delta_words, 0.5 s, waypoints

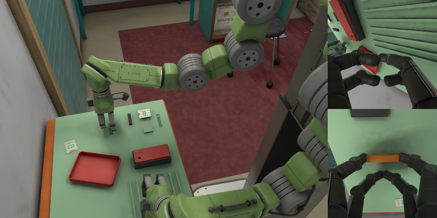R -227 802 679, -3 100 -1, 22 0 -98, 49, tips 18 -31 147, 18 33 146, -18 7 146, -18 -4 147. L -57 746 354, -33 77 55, -3 58 -82, 0, tips 0 0 147, 18 -11 108, -18 -11 109, -18 11 109. Base. Camera 1664, -1 73 68, 100 2 0

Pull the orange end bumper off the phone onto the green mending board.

R right 2 down 6 close 15t500510497i500485497m500486493r500514492 L left 1 down 1t501500501i500500500m500500500r500500500 B500500500
